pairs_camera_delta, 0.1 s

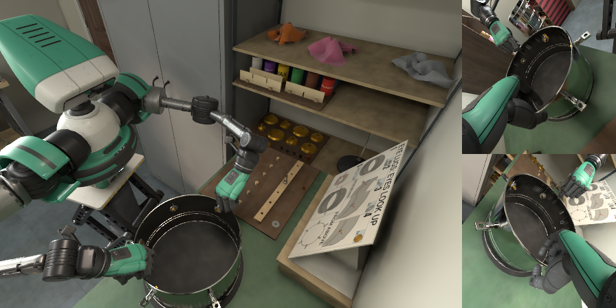R -237 311 658, 9 81 58, 78 -42 46, 9, tips 17 29 106, 18 63 108, 7 44 74, -10 40 65, -22 39 59. L -5 164 793, 10 81 58, 78 -42 46, 4, tips 15 -33 125, 15 -61 126, 6 -44 74, -10 -40 66, -21 -39 60. Base. Camera 833, 0 -73 -68

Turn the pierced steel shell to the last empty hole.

R: position x=+0 y=+12 z=+11 grip=-4 thumb thumb_x=+0 thumb_y=+1 thumb_z=+0 index index_x=+1 index_y=-5 index_z=+0 middle middle_x=+0 middle_y=+0 middle_z=-1 ring ring_x=+0 ring_y=+0 ring_z=+0 little little_x=+1 little_y=+0 little_z=-1 | L: position x=+0 y=+11 z=+10 rotation rx=+0.0 ry=+0.4 rz=-0.4 grip=-4 thumb thumb_x=+0 thumb_y=-6 thumb_z=+0 index index_x=+1 index_y=+7 index_z=+0 middle middle_x=+0 middle_y=+0 middle_z=+0 ring ring_x=+0 ring_y=+0 ring_z=+0 little little_x=+0 little_y=+0 little_z=+0 | base forward=+0 left=+0 turn_left=+0.0
